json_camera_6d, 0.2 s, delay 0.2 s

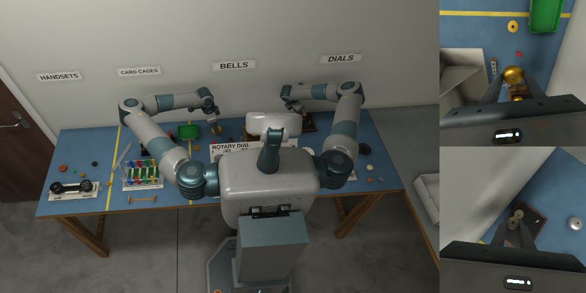R 461 -204 1774, 43 27 86, 56 67 -49, 28. L -18 -92 1604, 20 53 82, -23 -79 57, 57. Base. Camera 1421, -2 -58 -81
{"right": {"position": [0.461, -0.204, 1.774], "rotation": [0.707, -0.694, -0.134, 0.560, 0.665, -0.494], "gripper": 0.028}, "left": {"position": [-0.018, -0.092, 1.604], "rotation": [-0.953, 0.301, 0.043, -0.225, -0.793, 0.566], "gripper": 0.057}, "base": [0.000, 0.000, 0.000]}

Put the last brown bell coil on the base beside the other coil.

{"right": {"position": [0.460, -0.202, 1.778], "rotation": [0.707, -0.694, -0.134, 0.560, 0.666, -0.494], "gripper": 0.018}, "left": {"position": [-0.018, -0.092, 1.604], "rotation": [-0.953, 0.301, 0.042, -0.225, -0.793, 0.566], "gripper": 0.047}, "base": [0.000, 0.000, 0.000]}
